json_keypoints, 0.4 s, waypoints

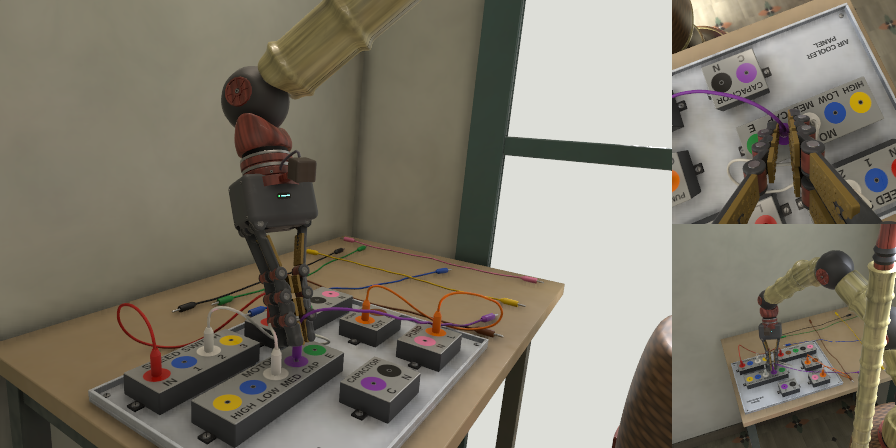R 481 372 74, -41 9 -91, 21 98 0, 10. Camera 107 737 316, 65 -73 -22, -74 -67 6
{"arm": {"points": [530.5, 361.7, 183.0, 478.3, 357.6, 74.0, 484.4, 386.6, 74.0]}}

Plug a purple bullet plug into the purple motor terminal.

{"arm": {"points": [520.3, 361.2, 183.9, 476.4, 362.5, 71.8, 480.5, 382.1, 72.2]}}
